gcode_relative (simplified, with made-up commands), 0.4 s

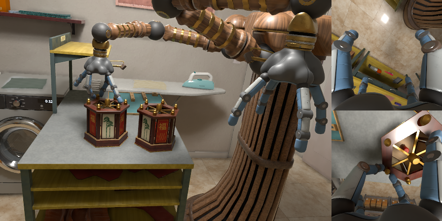R 771 76 194, 5 -3 -100, 51 86 0, 26, tips 0 -23 179, 136 0 166, 0 23 179, -139 0 163. L 202 656 340, 0 0 -100, 0 -100 0, 195, tips 0 110 179, 110 0 179, 0 -110 179, -110 0 179. Base. Camera 511 1218 544, -6 -94 -33, -99 2 10

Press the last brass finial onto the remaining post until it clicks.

T1 G91 G1 X-1.3 Y2.3 Z0.2 A1.5 B2.9 C0.1 S27.5
T1 M100 (thumb) 0.0 -1.0 -0.2
T1 M100 (index) 5.5 0.0 -5.3
T1 M100 (ring) -1.2 0.0 -1.5
